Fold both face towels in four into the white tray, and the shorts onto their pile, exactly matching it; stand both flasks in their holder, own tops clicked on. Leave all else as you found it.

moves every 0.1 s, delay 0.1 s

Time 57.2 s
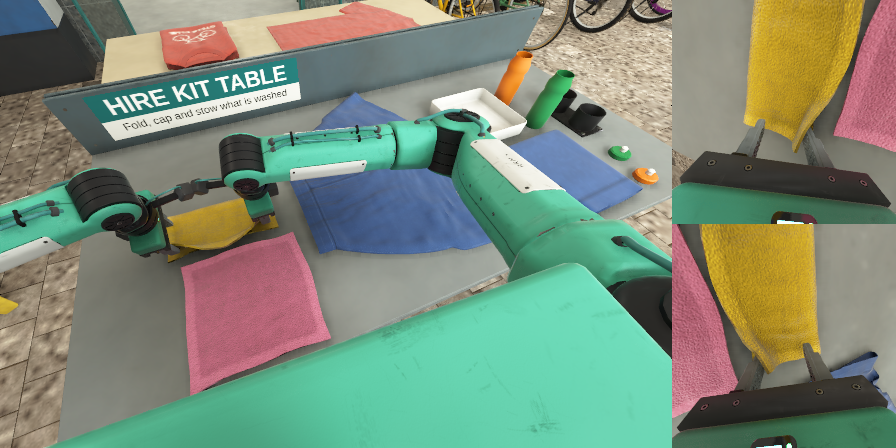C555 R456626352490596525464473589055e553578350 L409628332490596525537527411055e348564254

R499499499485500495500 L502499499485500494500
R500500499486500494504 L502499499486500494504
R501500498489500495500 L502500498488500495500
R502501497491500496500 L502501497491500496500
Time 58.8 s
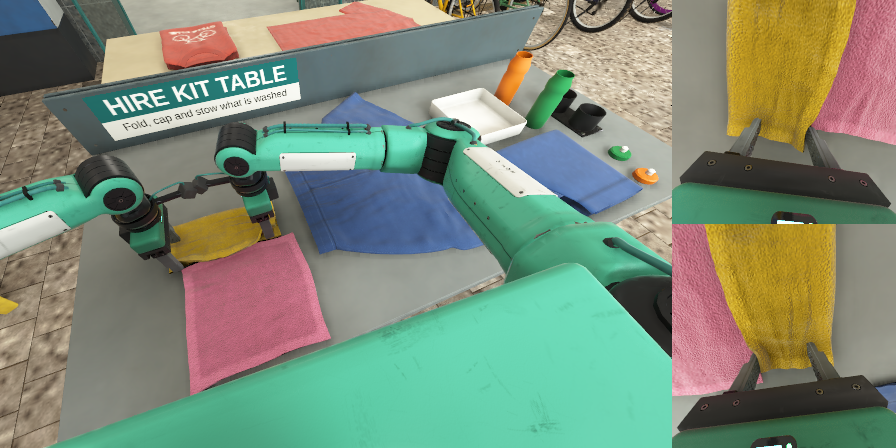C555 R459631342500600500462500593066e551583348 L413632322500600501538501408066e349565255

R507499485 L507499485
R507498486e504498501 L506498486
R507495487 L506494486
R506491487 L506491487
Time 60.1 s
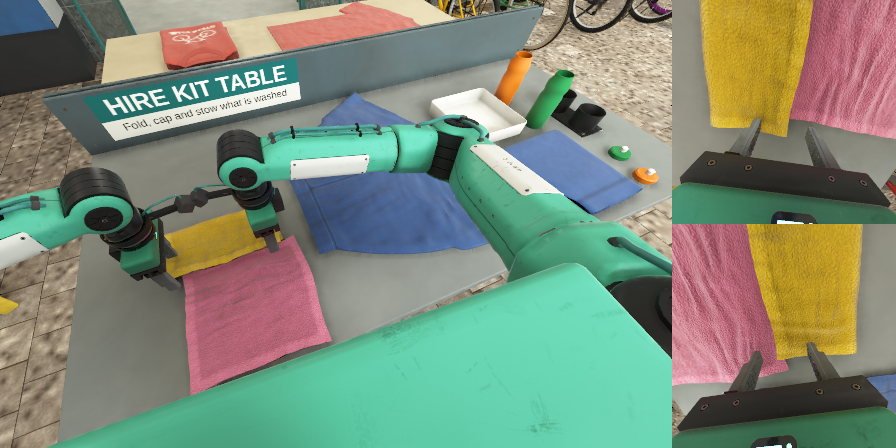C555 R463625332500600500462500593066e554581349 L418627311500600500538500408066e347564251

R498496499500508500497 L497495497500500500495
R496494500500512500500 L494493495
R495493501500515500500 L492492494500501500497
R495492501500516501500 L492492494
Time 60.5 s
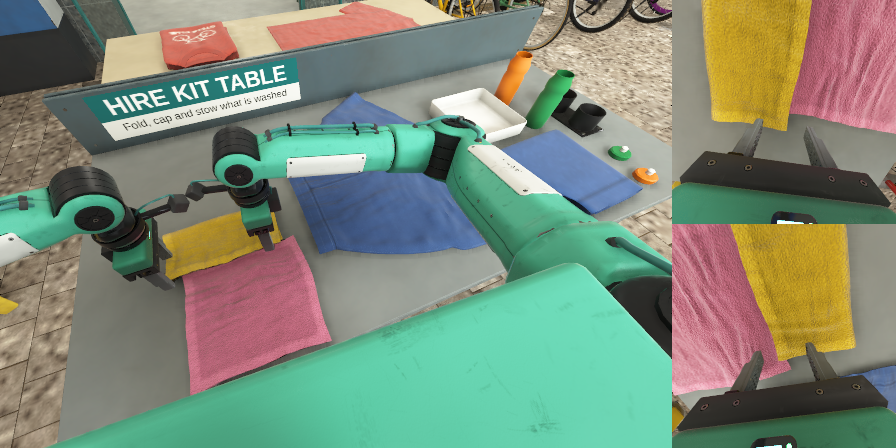C555 R462623332500600500478500598063e552581349 L415624310500600500538500407058e345563248

R494493500501516501495 L493491494500500501497
R494494500501516500500 L493491493
R494495500500516500500 L492491493500500500497
R493495501500516500500 L492492494
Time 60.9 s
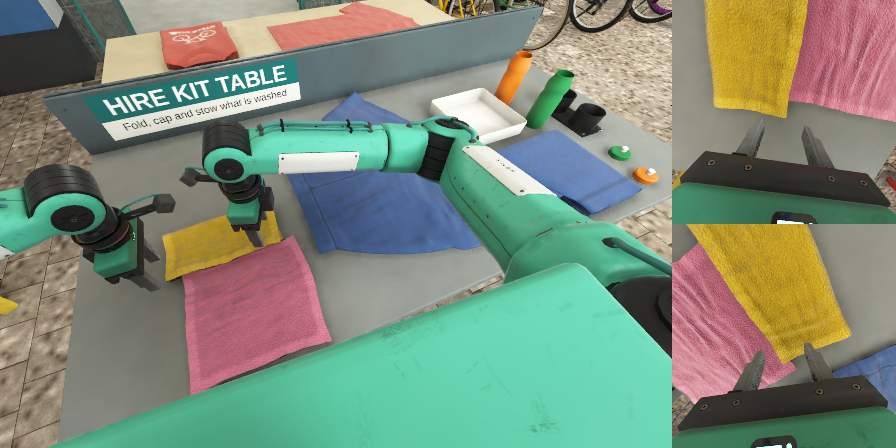C555 R459621332500600500502500600058e549582348 L411621307500600500538500407052e344561243

R493496501500516500496e493494501 L493493494499500500497
R492498501500516500500e491493501 L493493494499501500500
R492499500500516501500e492497500 L493493494
R491499500500516501500 L494493494500501501500
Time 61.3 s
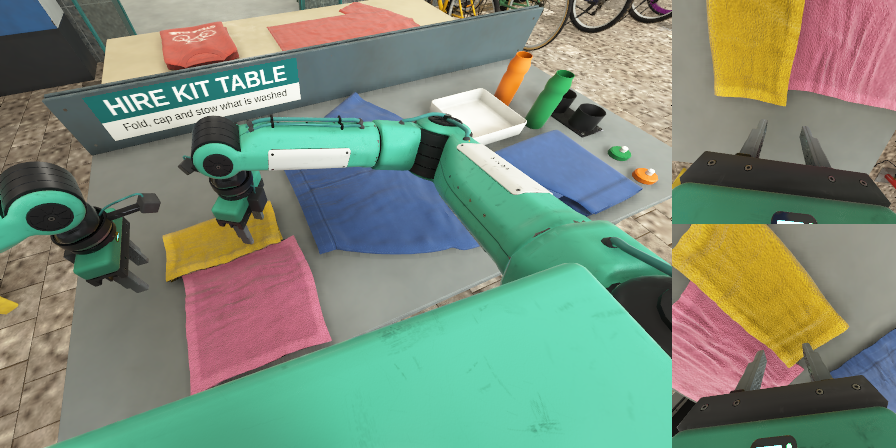C555 R455620333500600500525500597054e545580348 L408618305500600500537499407049e342559239

R490499501501516500497 L495493494500502501497
R488499501501516500500 L496494495500502500500
R486500501500516500500 L496494495500502500500
R486500500500516501500 L496494496
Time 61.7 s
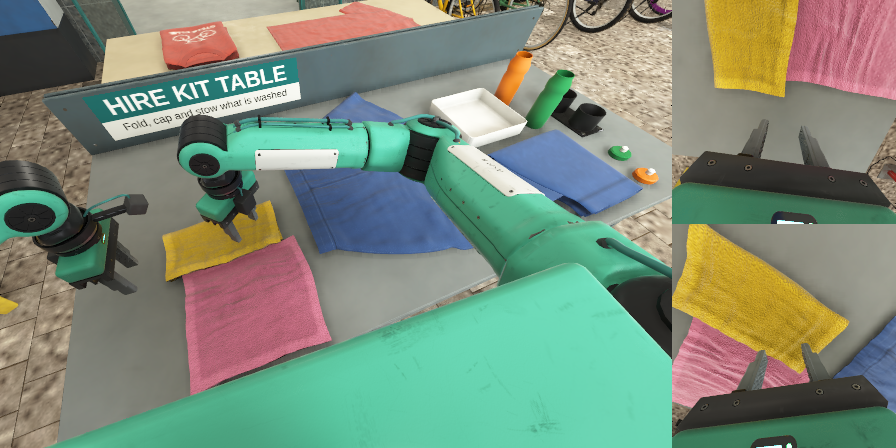C555 R449620333500600500548500588051e540581347 L405616303500600500534500406046e342558236

R486500501500516501497 L496495496500502500496
R486500501500516500500 L496495495
R486500500500516500500 L496495494500502500500
R487500500501516501500 L496494494
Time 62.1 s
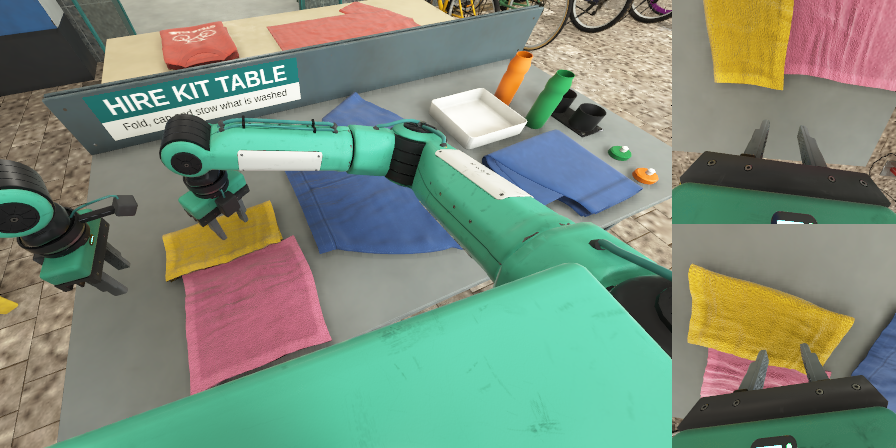C555 R443620334500600500567500574048e534582345 L403614301500600500532500405042e341557232

R488501501501516501497 L495494494500502500497
R489501500500516500500 L494493493e498493490
R491501500500516500500 L493493492500502500500
R493501500500516501500 L492491491
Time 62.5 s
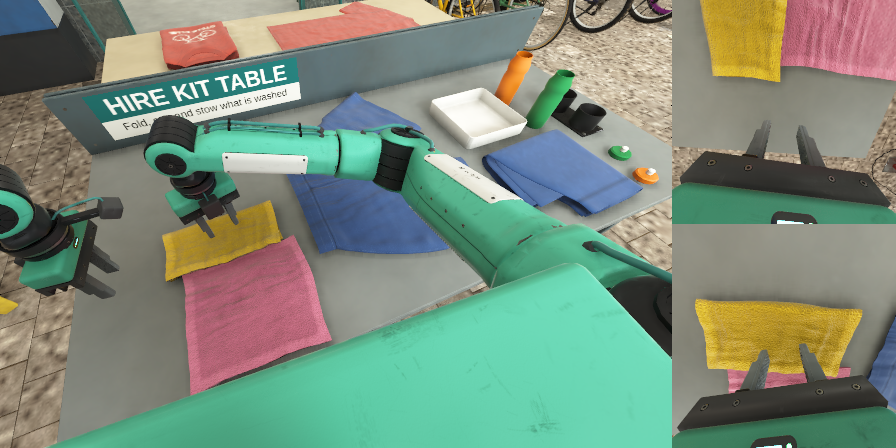C555 R438621334500600500583500556045e529583344 L400611298500600500530500404039e340555228

R495502500501516501500 L491491490500502500497
R498505500501513500500 L490490489500503500500
R500507499500508500497 L489491488500504500500
R501510499e501502499 L489491487500505501500
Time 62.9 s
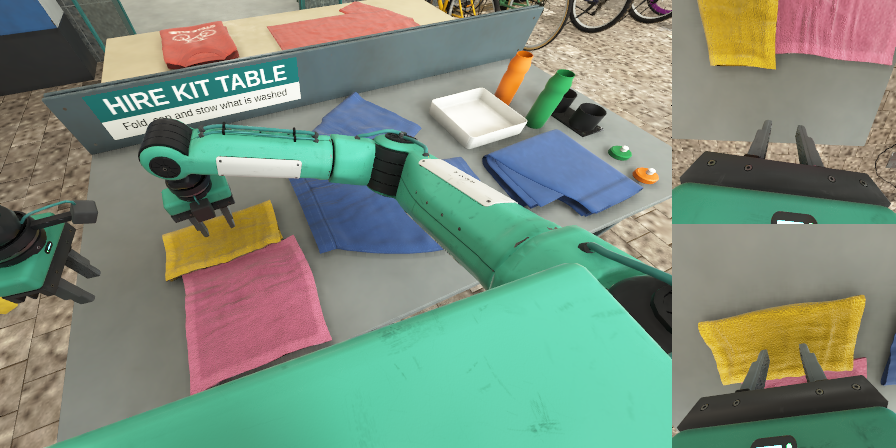C555 R436623335500600500592500539042e527586342 L395608294500600500526500403036e339553220

R501511500500501500500e501502499 L490492488500505501500
R502507500 L495495493500503500500
L499498497
hold
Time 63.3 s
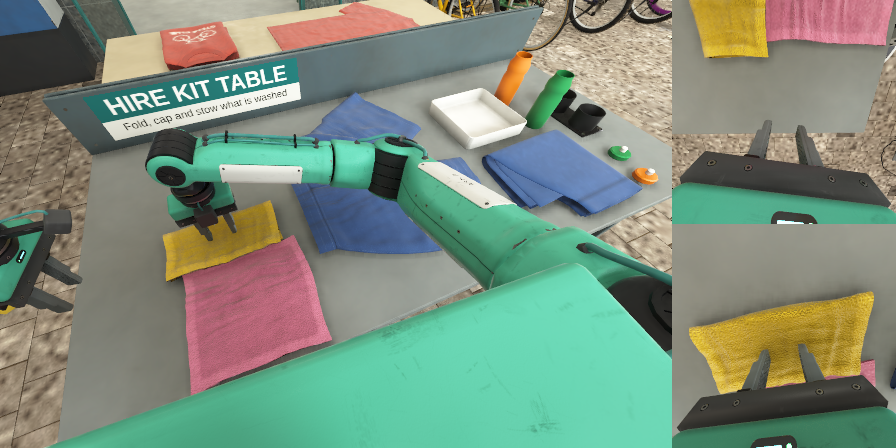C554 R436627335500600500592500539042e528587342 L392606291500600500521500402036e339553215

hold
R501499499
hold
hold
R501498499
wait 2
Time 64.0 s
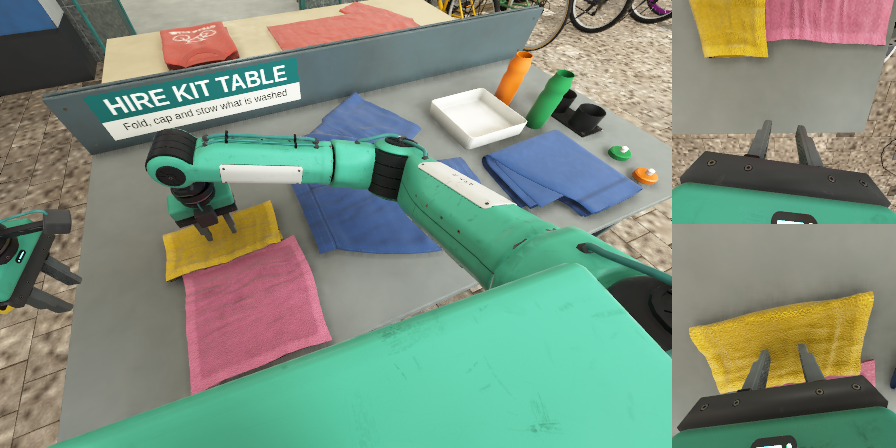C554 R436627334500600500592500539042e528587342 L392606291500600500521500402036e339553215

hold
R501502499
R500507499
R500510499
R501511499
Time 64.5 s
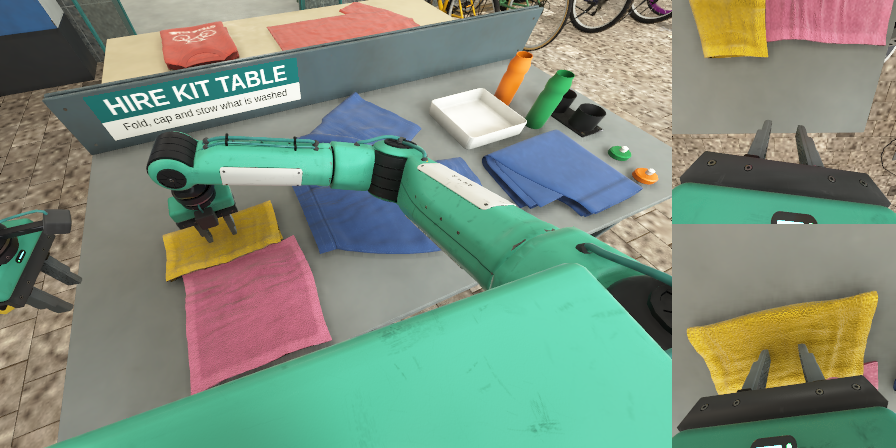C554 R436629334500600500592500539042e528588342 L392606291500600500521500402036e339553215

R501509499
R501505500
R501503499
hold
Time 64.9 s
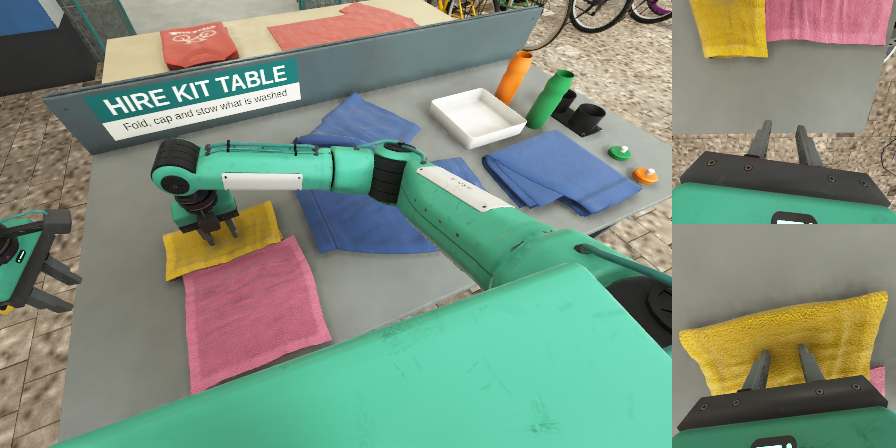C554 R436631334500600500592500539042e528589341 L392606291500600500521500402036e339553215

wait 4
R501502500
hold
R501502499500500500495
hold
R501502500500500500497
hold
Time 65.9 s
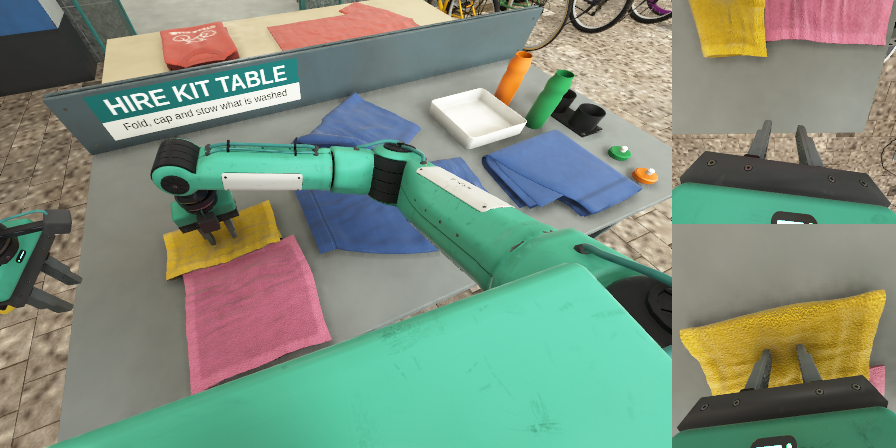C554 R436631334500600500592500539034e528589341 L392606291500600500521500402036e339553215

R502502500500500500496
hold
hold
hold
R502502499500501500494
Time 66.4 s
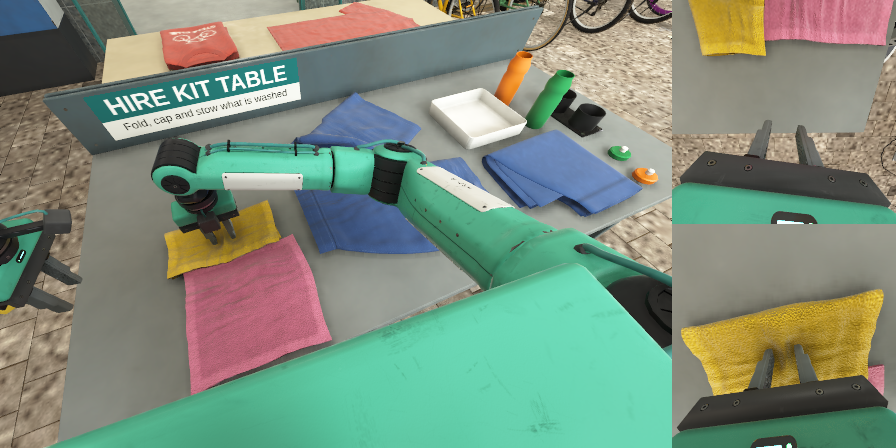C554 R436631334500600500592500539030e528589341 L392606291500600500521500402036e339553215

hold
R501503500500500500497
hold
R502502499500500500496
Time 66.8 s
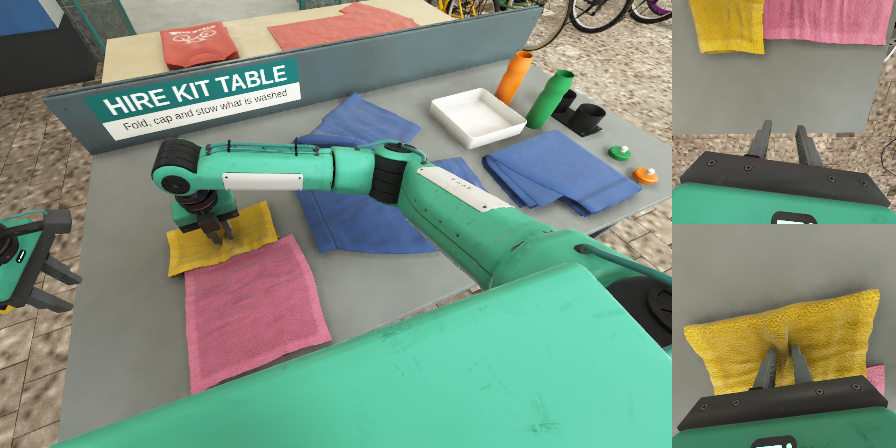C554 R436631335500600500592500538022e528589341 L392606291500600500521500402036e339553215

hold
hold
hold
R501502500500500500494
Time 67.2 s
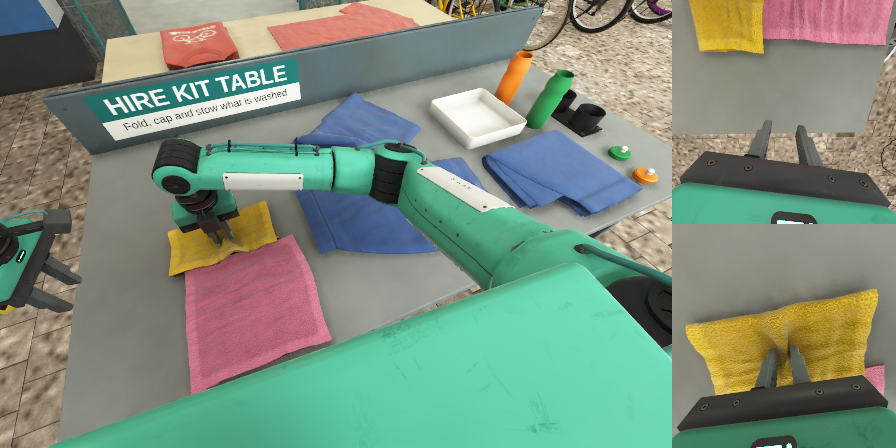C554 R436631334499600500592501538019e528589341 L392606291500600500521500402036e339553215

hold
hold
hold
R502503500500500500493
R502502500500500500493
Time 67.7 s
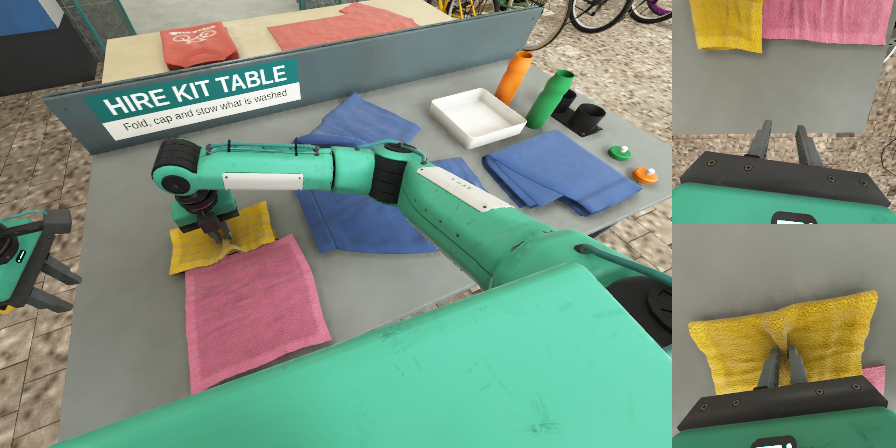C554 R436631335499600500592501539010e528589341 L392606291500600500521500402036e339553215

R502502499500500500495
R501503499500500499495
R501503500
R502502500
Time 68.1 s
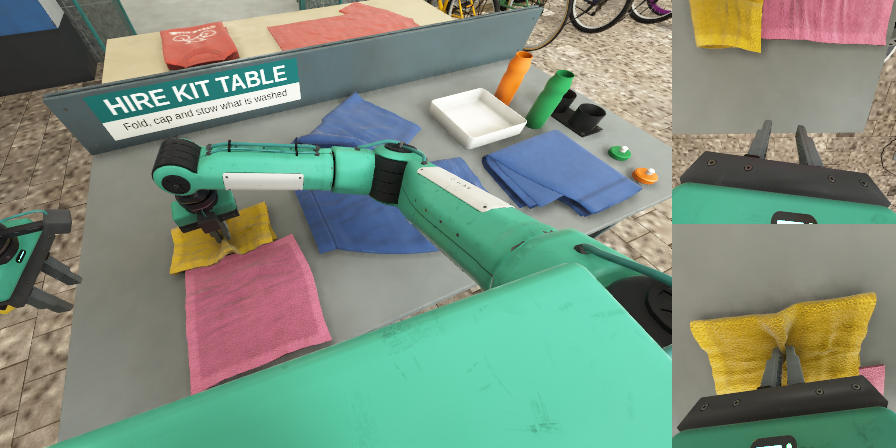C554 R436631334500600500592500539008e528589341 L392606291500600500521500402036e339553215

hold
hold
R501496501
R500488503
R499479505
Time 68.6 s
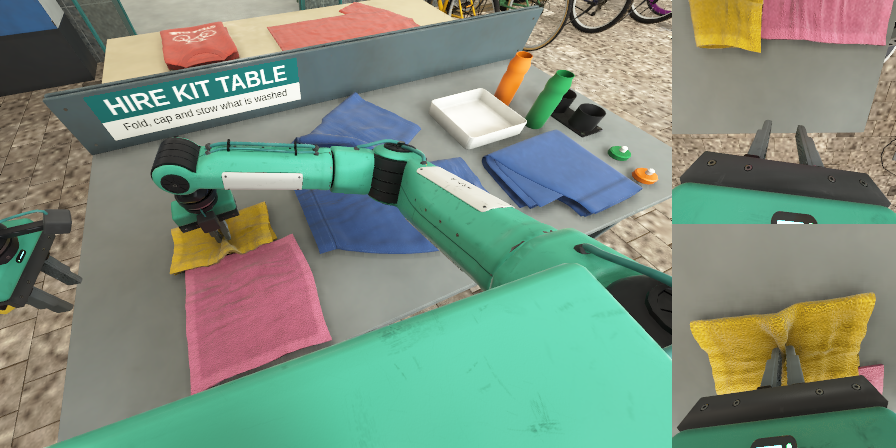C554 R436630335500600500592500539008e528588342 L392606291500600500521500402036e339553215

R499471506
R499468505e496479506
R500468505e498469509
R501468505e499467509
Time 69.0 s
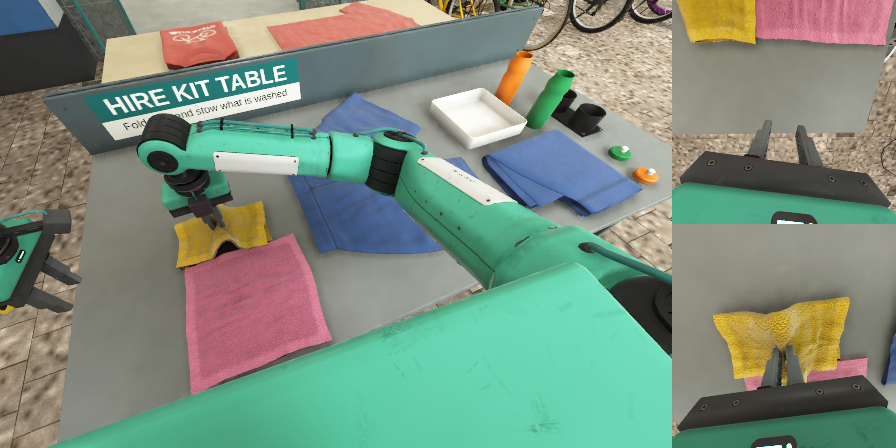C555 R435618337500600500592500539008e526579344 L392606291500600500521500402036e339553215

R501467504e501463509
R502468503e501468507
R503469503500501500500e501472505
R507473503500504500500e505474505
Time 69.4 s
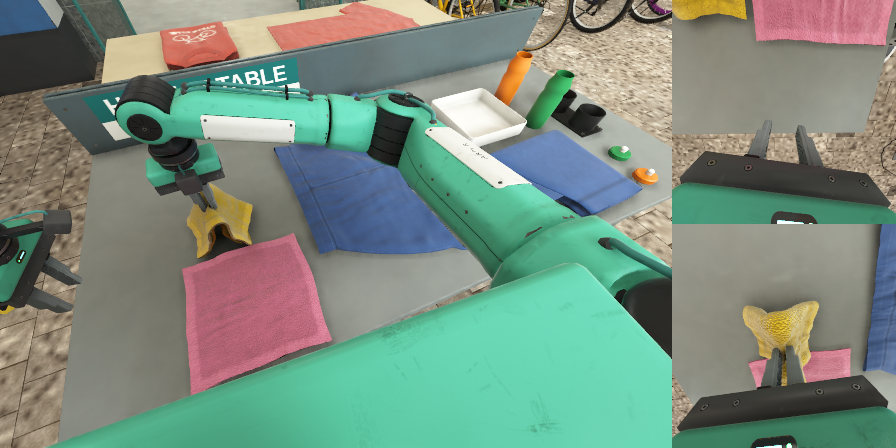C554 R435605339500600500592500539008e527565347 L392606291500600500521500402036e339553215

R511475504500508500500e508478505
R515480504500509500500e513486505
R518484504500509500500e514487505
R517489504500508500500e515485505
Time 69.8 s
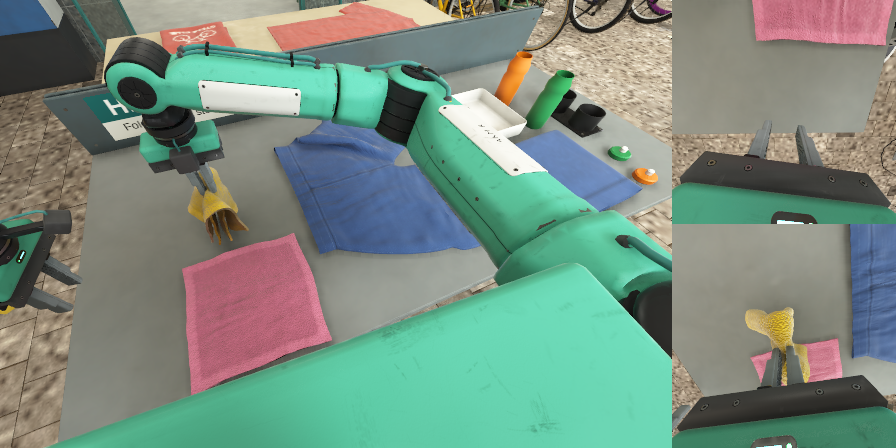C555 R440596341500600500596500529008e532557350 L392606291500600500521500402036e339553215

R513492503500506500500e513485504
R508496502
hold
R501499500500501500500
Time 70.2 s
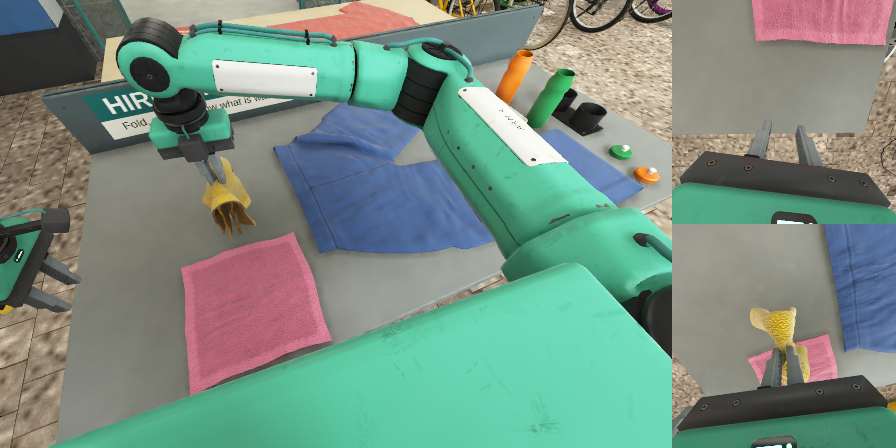C555 R444592342500600500597500523008e535552351 L392605291500600500521500402036e339552215

R501499499
hold
hold
hold
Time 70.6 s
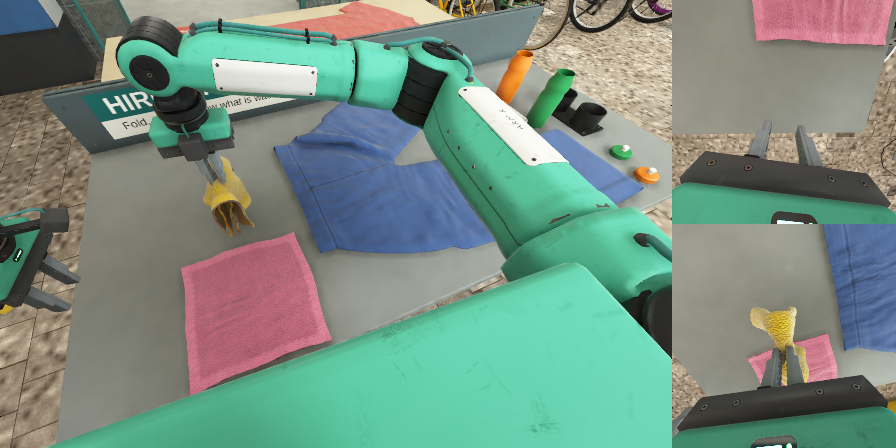C555 R444592342500600500597500522008e535552351 L392605291500600500521500402036e339553215

hold
hold
hold
hold
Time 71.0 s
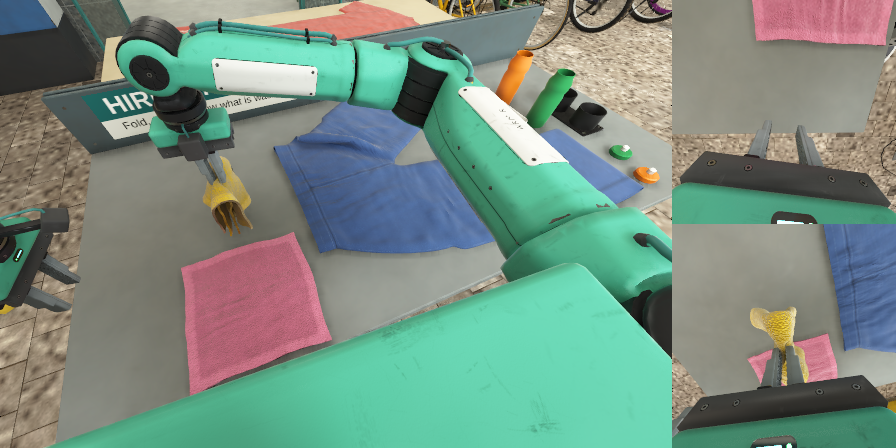C555 R444592342500600500597500522008e535552351 L392605291500600500521500402036e339553215

hold
hold
hold
hold
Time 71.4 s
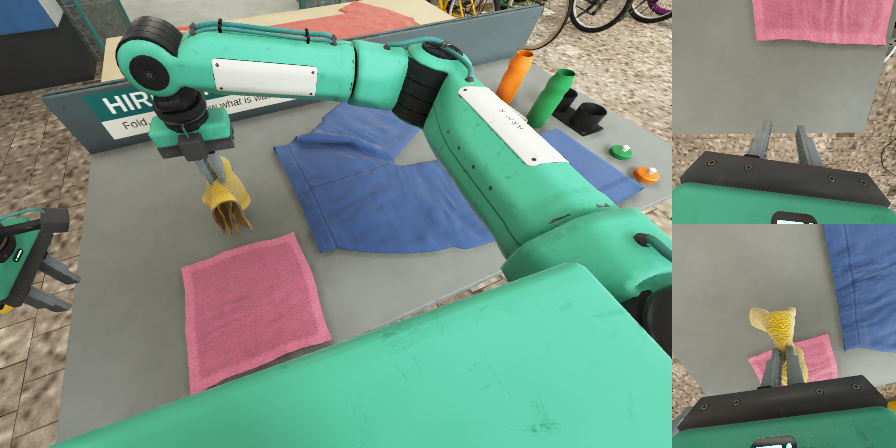C555 R444592342500600500597500522008e535552351 L392605291500600500521500402036e339553215

hold
hold
hold
hold
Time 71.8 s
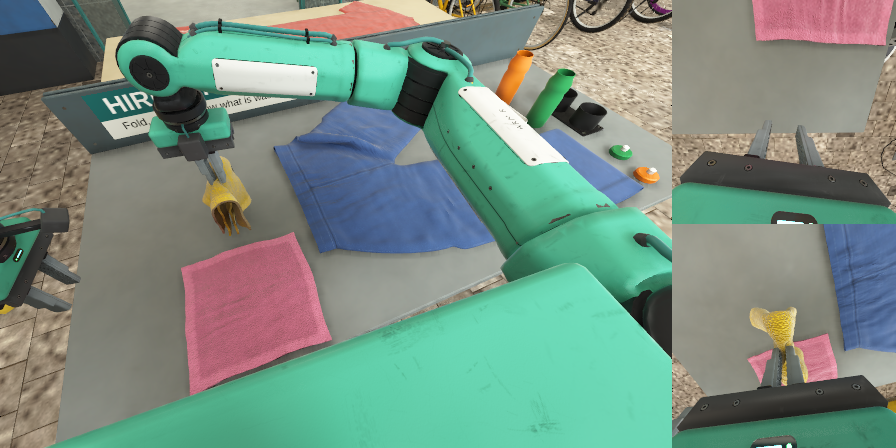C555 R444592342500600500597500522008e535552351 L392605291500600500521500402036e339553215

hold
B501496502
B504486506
B509473512
B513461517
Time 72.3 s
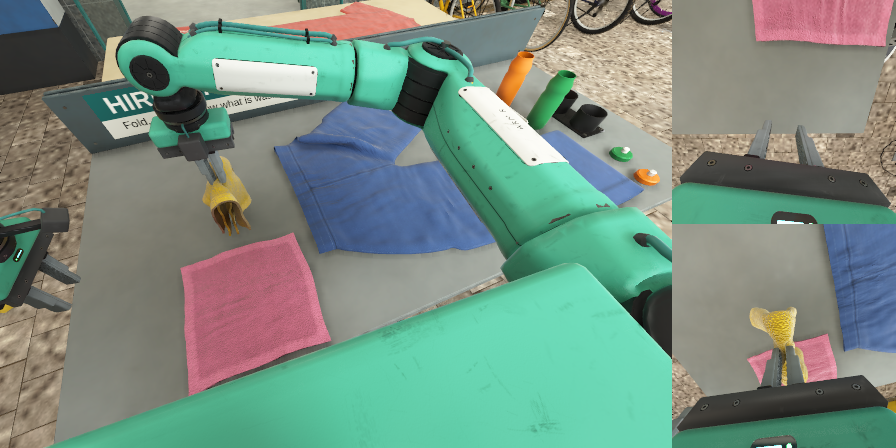C554 R444592342501600500597499523008e538552353 L393606291500600500521500402036e342553217

B516452520
B518445523
B519441526
B520439527
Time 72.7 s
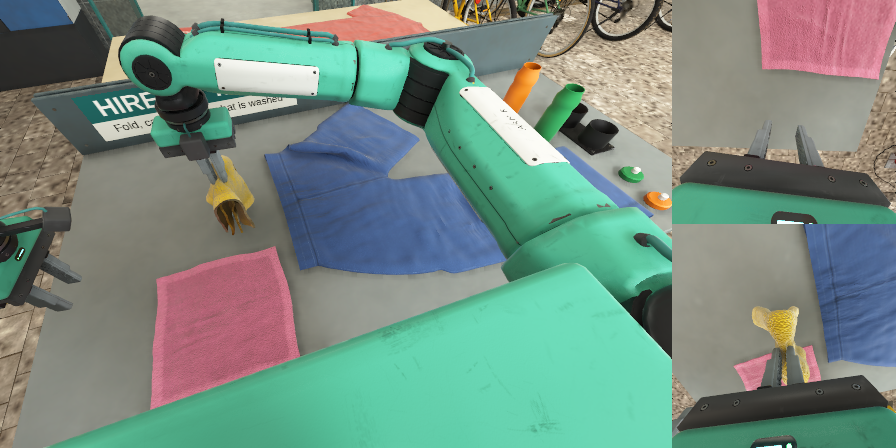C554 R444592342500600500598500522008e537552353 L393605291500600500521500402036e342553216

B519441526
B518445524
B515454520
B512463516
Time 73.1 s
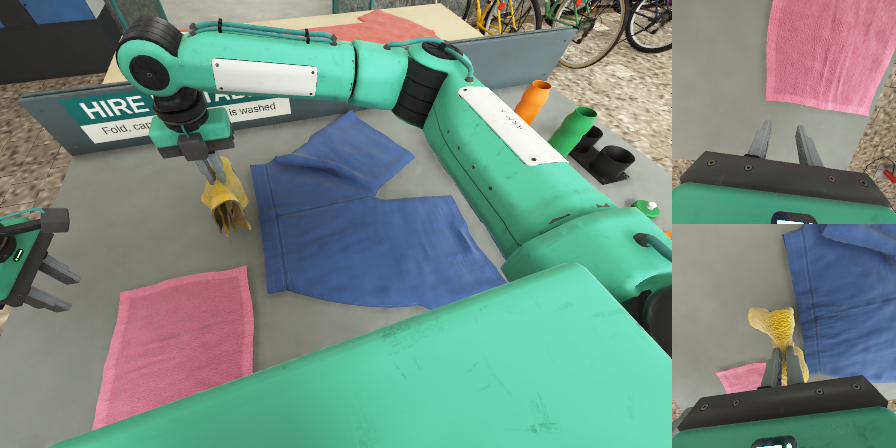C555 R444592342500600500598500522008e535552352 L392605291500600500521500402036e340553215

B508475511
R499499498501499500500 B504487505
R499499498
hold
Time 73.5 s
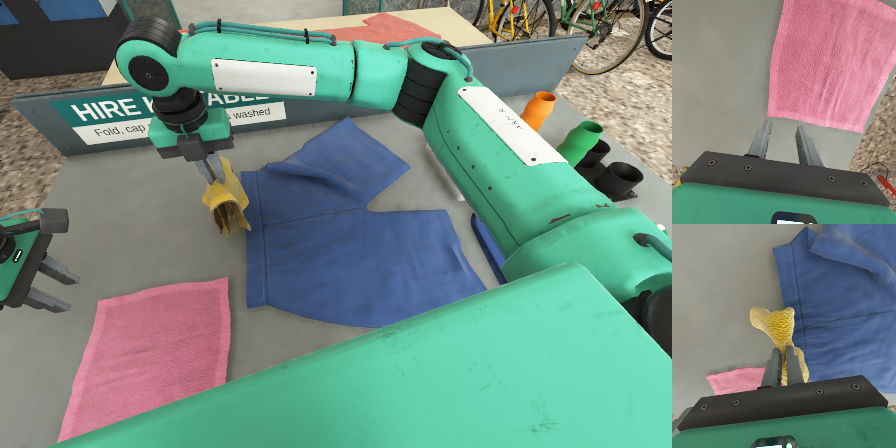C555 R444592342500600500597500522008e534552350 L392605291500600499521500402036e338553214

L500499499
hold
hold
hold
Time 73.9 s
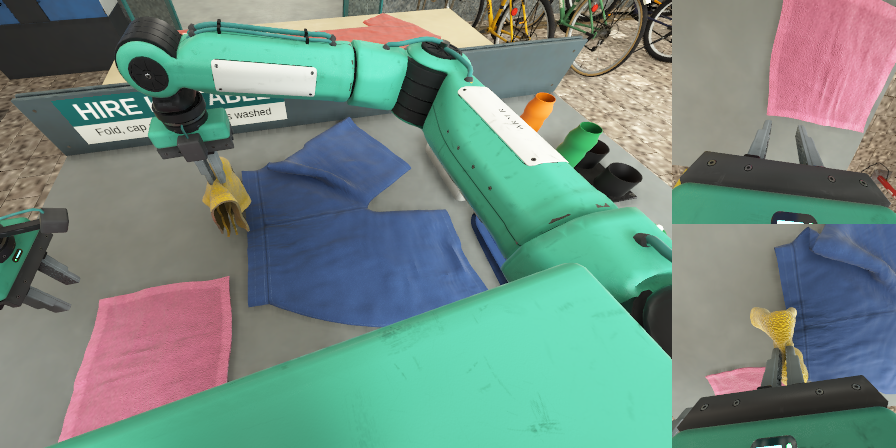C555 R444592342500600501597500522008e535552351 L392605291500600500521500402036e339553215

hold
hold
hold
L501499499
